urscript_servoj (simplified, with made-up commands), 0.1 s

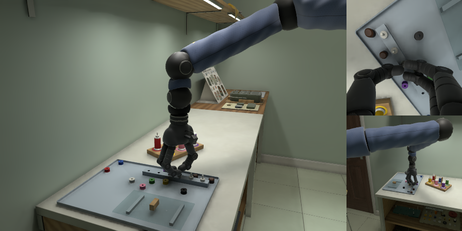R joints 104 59 -125 107 -65 0 81, 691 -451 33, 1 2 -100, 58 82 2, 0, tips 0 -12 158, 15 9 160, -15 7 159. Torso joints 707. Base. Camera 408 299 450, 36 -90 -26, -93 -37 -1
servoj([1.8150, 1.0314, -2.1795, 1.8612, -1.1343, 0.0034, 1.4064])
rq_move(255)
set_thumb([0.000, -0.012, 0.158])
set_index([0.015, 0.009, 0.160])
set_middle([-0.015, 0.007, 0.159])
set_torso([0.707])
set_base([0.000, 0.000, 0.0000])

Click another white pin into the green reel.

servoj([1.8167, 1.0322, -2.1788, 1.8616, -1.1359, 0.0043, 1.4061])
set_thumb([0.000, -0.008, 0.156])
set_index([0.015, 0.006, 0.158])
set_middle([-0.015, 0.005, 0.158])
